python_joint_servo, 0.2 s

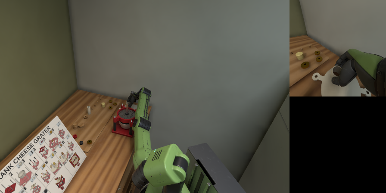R joints 120 106 26 -72 -6, -68 -877 908, 41 -9 -91, -22 -98 0, 32, tips 15 22 124, 24 68 126, 6 70 125, -10 43 56. Torso joints 510. Base. Camera 336 336 1849, -33 -76 -56, -93 34 9
arm.servo_j([2.091, 1.850, 0.452, -1.265, -0.104])
arm.gripper.move(0.032)
arm.move_thumb(0.015, 0.022, 0.124)
arm.move_index(0.024, 0.068, 0.126)
arm.move_middle(0.006, 0.070, 0.125)
arm.move_ring(-0.010, 0.043, 0.056)
torso.move(0.510)
base.move(0.000, 0.000, 0.000)

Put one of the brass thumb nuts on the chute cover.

arm.servo_j([2.041, 1.827, 0.508, -1.317, -0.029])
arm.gripper.move(0.017)
arm.move_thumb(0.017, 0.044, 0.118)
arm.move_index(0.023, 0.057, 0.123)
arm.move_middle(0.006, 0.059, 0.121)
base.move(0.000, 0.000, 0.001)
